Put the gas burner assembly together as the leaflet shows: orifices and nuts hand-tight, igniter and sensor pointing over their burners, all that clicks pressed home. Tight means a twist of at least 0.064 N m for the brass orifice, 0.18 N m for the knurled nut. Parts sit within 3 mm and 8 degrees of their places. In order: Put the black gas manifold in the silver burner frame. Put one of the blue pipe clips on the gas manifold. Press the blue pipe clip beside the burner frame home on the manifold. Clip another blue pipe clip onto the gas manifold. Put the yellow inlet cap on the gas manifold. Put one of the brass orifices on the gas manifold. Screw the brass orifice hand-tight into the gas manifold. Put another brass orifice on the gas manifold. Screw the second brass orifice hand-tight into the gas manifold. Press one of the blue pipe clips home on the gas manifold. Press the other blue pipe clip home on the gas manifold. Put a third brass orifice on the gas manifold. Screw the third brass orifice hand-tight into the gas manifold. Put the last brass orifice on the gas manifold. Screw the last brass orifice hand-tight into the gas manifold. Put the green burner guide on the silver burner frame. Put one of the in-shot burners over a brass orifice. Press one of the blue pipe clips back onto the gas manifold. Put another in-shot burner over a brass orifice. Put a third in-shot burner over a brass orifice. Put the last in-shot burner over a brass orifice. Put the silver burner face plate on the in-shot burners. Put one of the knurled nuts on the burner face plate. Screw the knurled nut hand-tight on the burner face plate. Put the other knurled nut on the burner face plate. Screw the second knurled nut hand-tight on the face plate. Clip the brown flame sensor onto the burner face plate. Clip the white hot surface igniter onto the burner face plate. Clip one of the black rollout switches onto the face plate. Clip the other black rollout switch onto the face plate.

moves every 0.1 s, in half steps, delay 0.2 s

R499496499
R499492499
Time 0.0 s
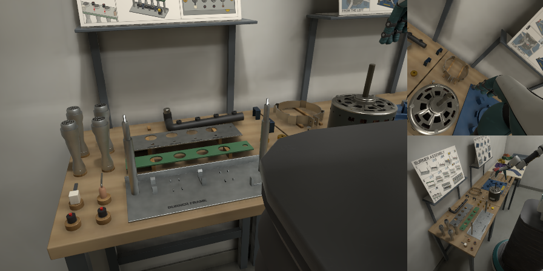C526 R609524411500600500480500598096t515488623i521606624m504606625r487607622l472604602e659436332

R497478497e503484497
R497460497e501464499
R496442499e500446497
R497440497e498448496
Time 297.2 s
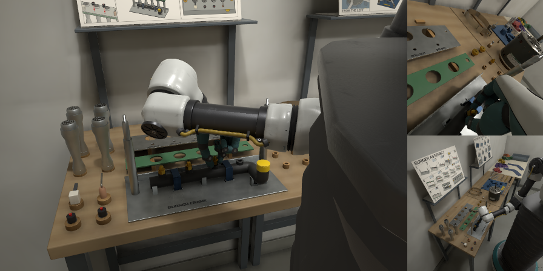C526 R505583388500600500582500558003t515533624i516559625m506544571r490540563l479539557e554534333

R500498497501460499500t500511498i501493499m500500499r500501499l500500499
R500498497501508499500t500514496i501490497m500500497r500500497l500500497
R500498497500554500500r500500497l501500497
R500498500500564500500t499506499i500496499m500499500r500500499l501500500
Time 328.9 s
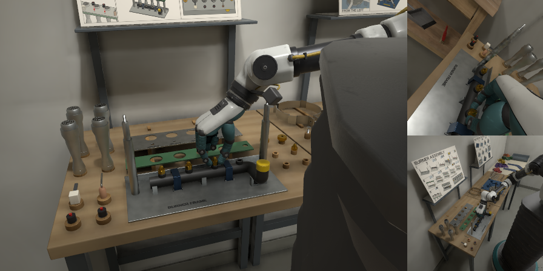C526 R505583388500600500401500485003t515534624i516560625m506544571r490540563l479539557e599509372

R499498499501598499500m500500497r500500497l500500498
R497498500501604499500m500500497l500500498
R497498500501608499500m500500497r500501497l500501498
R500498500503612500500
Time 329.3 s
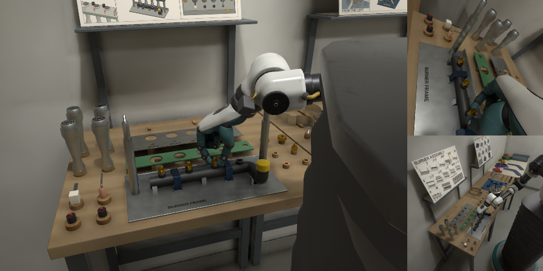C526 R505583389500600499411500545003t515534624i516560625m507544568r490540559l479540554e602519355

R500498500501614499500t500509497m500500497l500501498
R500498500501614499500r499501499
R499498499501612499500
R499498499501612499500
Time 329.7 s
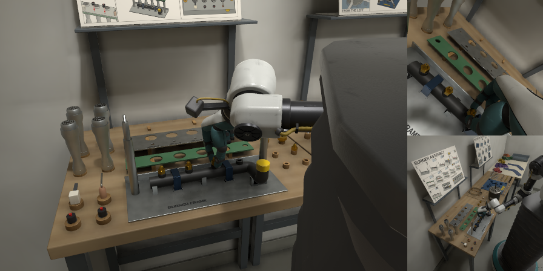C526 R505583389499600499465500594003t516534624i516559624m507544564r490541557l478541552e590531334

R500498500500612497500m500501499r500502499l500501499
R501496499499610499500
R501496499499604499500t500508498i501494498r500501500
R501496499501570499500t500503499i500498499m500499500r500499500l500499501
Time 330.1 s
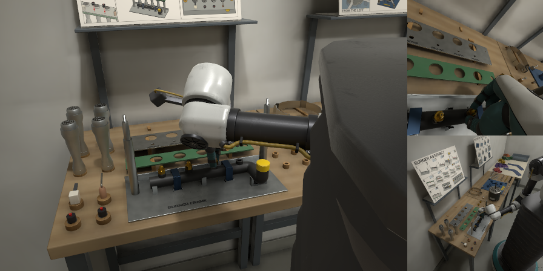C526 R505583389499600500538500593003t516533624i516559624m507545563r490543556l478542551e569535328

Rt500499500i500501500m500499501
R501496499500506500500t501497500i500504500r500499500
hold
Rt500499500
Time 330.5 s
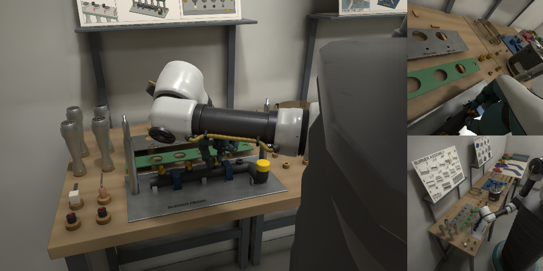C526 R505583389500600501571500570005t515531624i516560624m507544563r490542556l478541551e557535331

hold
hold
R497498497500456500500i500499500
R497498497500412500500t500498500i500501501m500499505r500500503l501500502
R501498496501384499500i499502501m500499503r500499504l501499505
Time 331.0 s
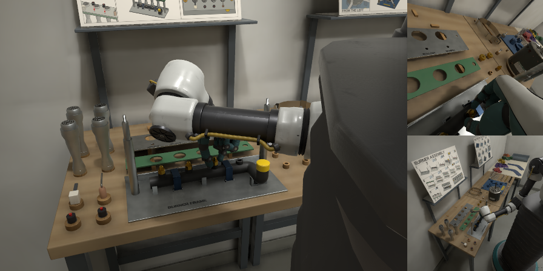C526 R505583389499600500571500570009t516530624i516563624m507544563r490542556l478541552e557535331

R501496499501380499500i499503501m500500507r500499507
R500496497500378500500r500499505
R499496499501378501500r500499505l500500502
R497498497500378503500m499500502r500500502
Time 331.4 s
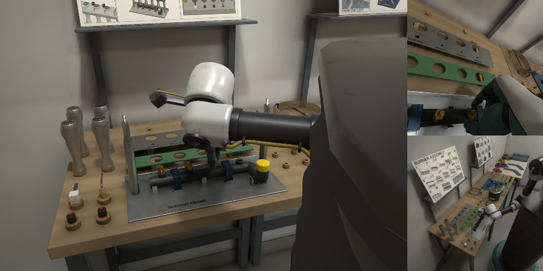C526 R505583389501600500514500599011t515528624i515565625m507543568r490541561l478540556e573535328

R497498497500378503500m499500502r500500502l500500502
R497496497499380501500m500500502
R498496496500384500500t499502500i500498500m500500502l501499502
R498496496499394501500t500504500i501495499m500500501r500500499l501499501
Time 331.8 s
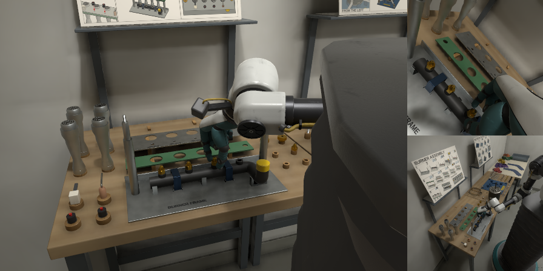C526 R505583389501600500447500585012t515528624i515566626m506543572r490540565l478540558e593529339

R497498497499402501500t500502500i500498500m500500501r499500500
R497496497499420501500r499500500
R497496497499450501500r500500501
R497496497
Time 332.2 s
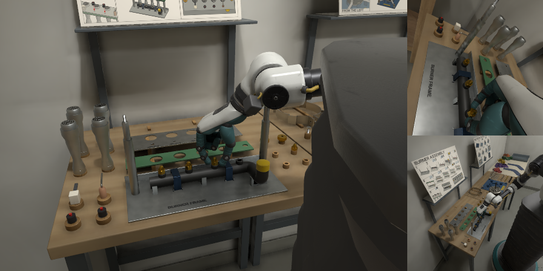C526 R505583389501600500404500526008t515530624i516563625m506543574r490540566l479539560e602516360

hold
Rt500504500i501495500
hold
Rt500501500i500497499
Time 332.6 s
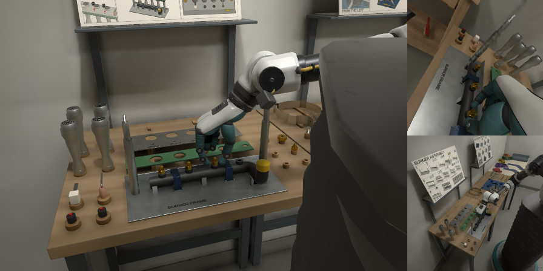C526 R504583388500600500400500497008t515530624i515564626m506543574r490540567l479539560e601512367

Rt500504499i500495498m500500499r500500498l500500499
R499498499500512500500t501509497i501491497m500500497r500500497l500500497
R499498499500540500500t501511497i502490497r500500497l501500497
R499498499500566500500m500500497r500500497l501501497
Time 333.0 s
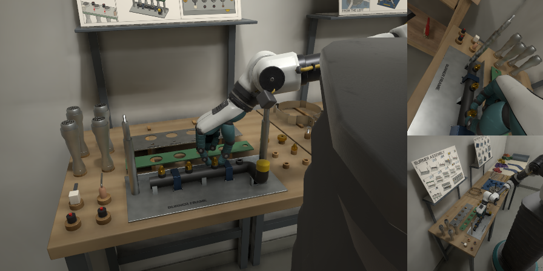C526 R504582388500600500400500497004t515533624i516559625m506543574r490540566l479539559e601512367

R499498499501582499500m500500497r500500497l501501497
R499498499503584500500i501490497m500500497r500500497
R499498499503584500500m500500497r500500497l500500498
R499498499500582500500
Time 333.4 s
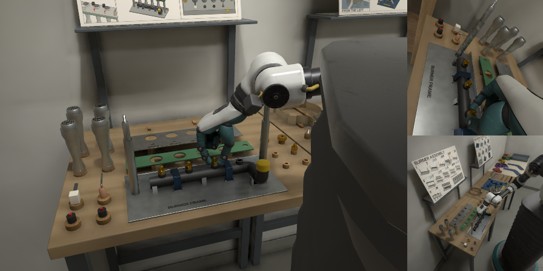C526 R504583389500600499405500533002t515534624i516559625m507544570r490540562l479540555e602518356

R499498499500584500500m500500497r500501497l500500498
R500498500501584499500
R500498500501584499500m500500497l500501498
R499498499501584499500m500500497r500501499
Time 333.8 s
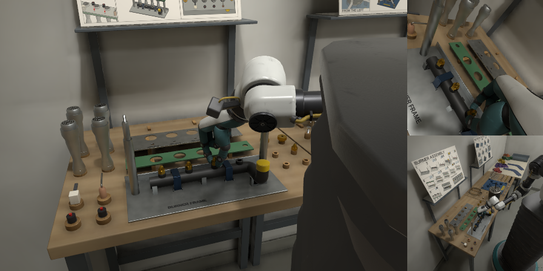C526 R504583389499600499437500578002t515534624i516559625m507544567r490540559l479540553e595528339

R499498499501584499500
R501498499501572499500m500501499r499501499l500501499
R501498499499542499500
R501498499499516499500t503506498i501494498r500501500
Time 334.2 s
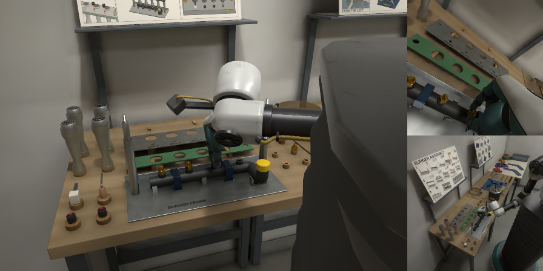C526 R504582389499600500489500599002t514534624i516558625m507544563r490541557l478541551e580534329

Rt501501500i500499500m500499500r501500500l500499501
Rt501499500i500502500
Rt501497500i499504500
Rt501495500i499506500m500500502r500499502l501500501
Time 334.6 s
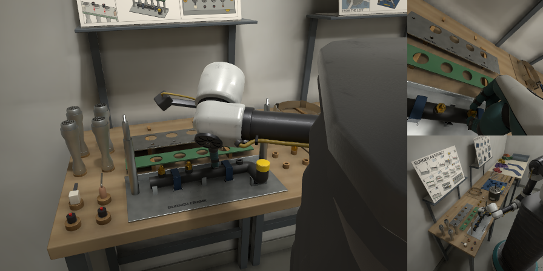C526 R504582389500600500508500600003t512533624i517558625m507545563r490542556l478541551e575535328

Rt501495500i499506500m500498504r500497503l500500503
Rt501497500m500500506r499499506l500499503
Rt501499500m500500504r499500504l501499506
Rm500500503r500500503l501499504
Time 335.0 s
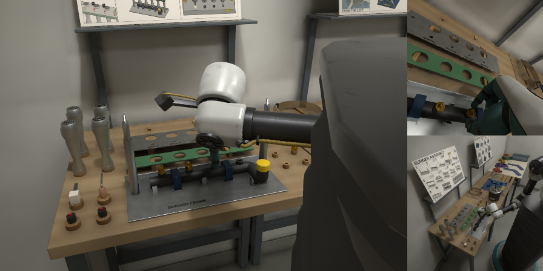C526 R505583389500600500508500600010t514528624i516565625m507543565r491540558l478540553e575535328

Ri500499500m499500502r500500502l501500504
Rm499500502r500500502l500500502
Rm500500502r500500502
Rm500500502r500500502
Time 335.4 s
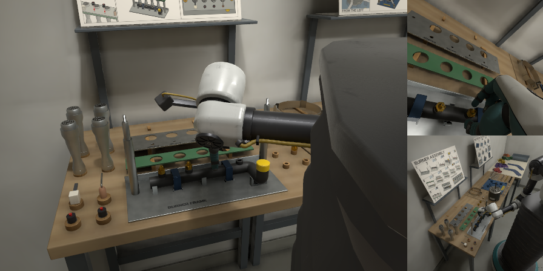C526 R505583389500600500507500600012t514527624i515567625m507543570r490540563l479539558e575535328

Rm500500502
R499498499500482500500m500500502
R499498499500458500500t501503500i500497500m500501502
R500498500500442500500i500496499
R500498500501440501500t500501500i499498500
R499498499501456501500t500504499i500496499
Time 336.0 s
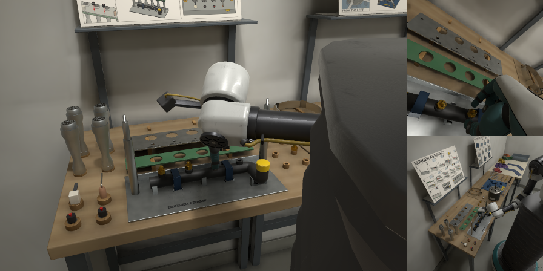C526 R504583389500600500495500600011t515528624i515566626m506543573r490540566l479539559e578534328

Rt500501500i500500501
Ri500501500
Rt500501501i500498501
Rt500503501i500495500
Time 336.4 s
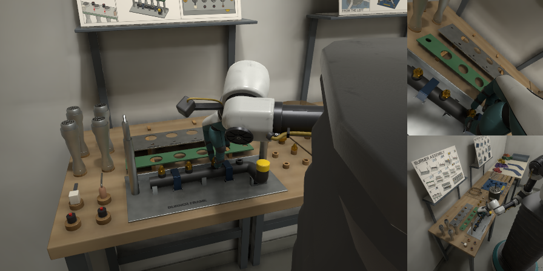C526 R505583389500600500467500594006t515531624i515562625m506543574r490540566l479539559e586532332

Rt500504500
Ri501495499
Rt501509497i502491497m500500498r500500499l500500499
Rt501515495i502485494m500500497r500500497l501500497
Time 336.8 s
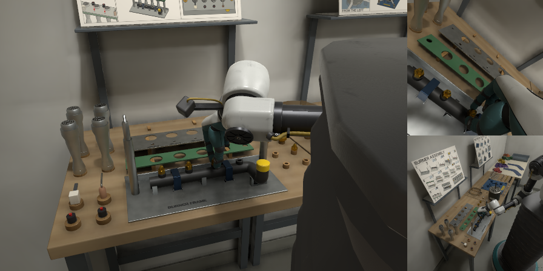C526 R504583389499600500466500594004t515532625i515560626m506543574r490540566l479539559e586532332

Rt502517494i503483493m500500497
R499496499500512500500t501517494m500500497r500500497l501501497
R499496499500530500500m500500497r500500497
R499496499500542500500m500500497r500500497l500500498
R499496499501544499500t502517494m500500497r500500497l500500498
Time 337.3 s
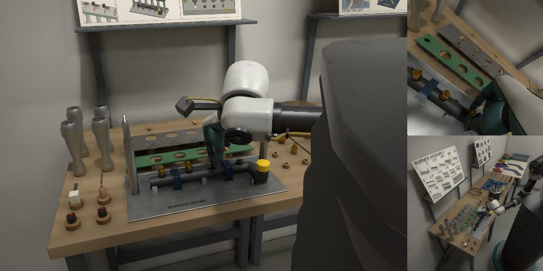C526 R505583389499600500471500596001t515534624i517558625m506544570r490540562l479540556e586532331

R499496499500544497500
R500496500499544499500t504517494m500500497r500501497l500501498
R500496500500544500500
R501496499500542500500t507517494m500500497l500501498
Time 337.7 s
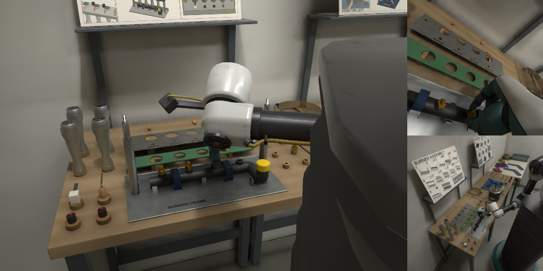C526 R504583389500600500500500600001t512535624i517557625m506544567r490540559l479540554e578534328

R500496497501532499500
Rt508515495i501487495m500501499r500501499
Rt503506498i500495498
R501496499t500499500i500501500m500500501r500500501l500500501
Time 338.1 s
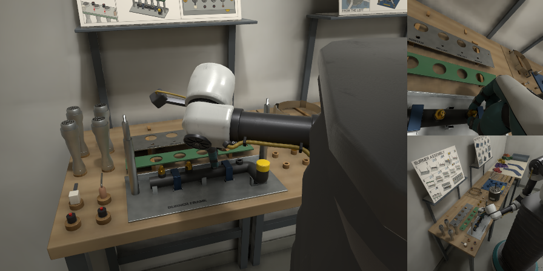C526 R504583389500600500524500597001t511534624i518557625m506544563r490541557l478541551e571535327

Rt500497500i500503500r500499501
Rt501496500i500504500
Rt503494500i499507500m500499504r500500502l501498502
Rt503496500i498506500m500500506r500500502l501498503
Rt503498500m500500506r499501505l500499502
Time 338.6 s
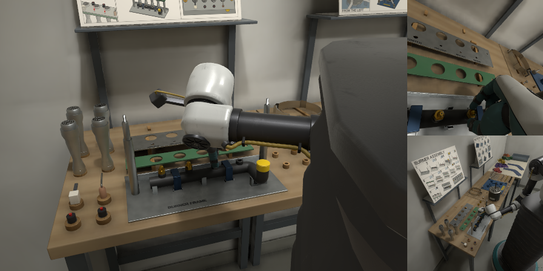C526 R505583389500600501525499597006t511531624i518560625m506544564r491541558l478541552e570535327

Rm500500505r499500504l500500502
Ri499500500
Rm500500502r500500502l500500502
Rm500500502r500500502
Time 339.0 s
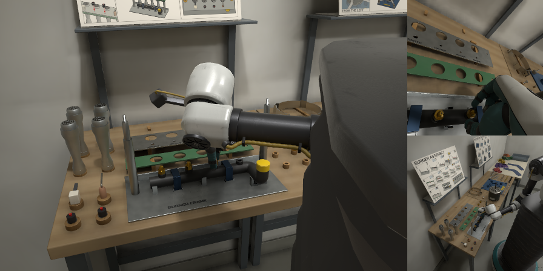C526 R505583389500600500525500597012t514527624i516566625m507543571r490541562l478540555e570535327

Rr500500502l500500502
Rr500500502
Rt501499500i500501500l501500502
hold
Ri500501500
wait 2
R499478499
R500458500500496500500
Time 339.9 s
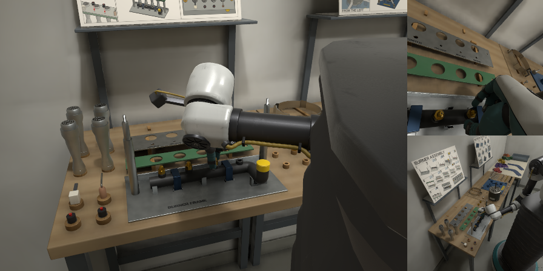C526 R505583389500600500525500597014t515526624i515567625m507543574r490541566l479539559e570535327

R497450509500484500500
R499460516500470500500
R498474523500460500500
R499484524500458500500
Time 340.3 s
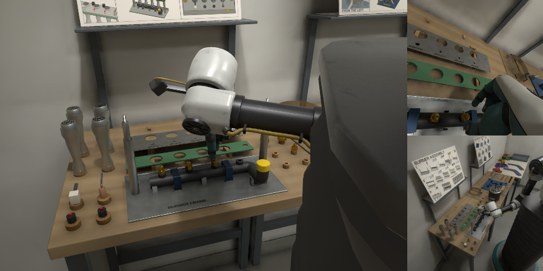C526 R504576390500600500519500598014t515526624i515567625m507543574r490541566l479539559e571535329

R498492523500458500500
R498494523500458500500
R499496521500456500500
R501498523500456500500
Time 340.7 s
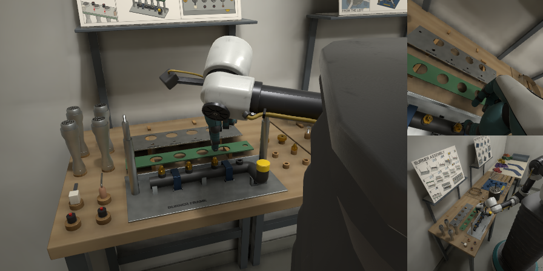C526 R504573395500600500491500600014t515526624i515567625m507543574r490541566l479539559e579533336

R503500523500458500500
R502500524500458500500
R502500524500458500500
R503502523500458500500i500501500
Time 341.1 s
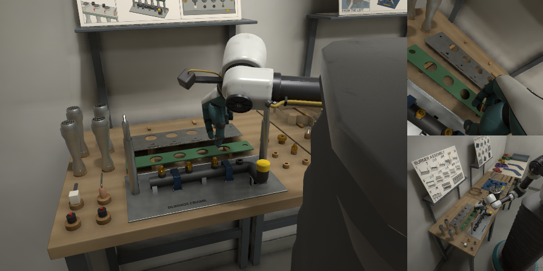C526 R505574399500600500466500594014t515526624i515567625m507543574r490541566l479539559e588528346

R506502522500458500500
R506504522501458501500
R508504524501458501500
R508504524499458501500t500499500
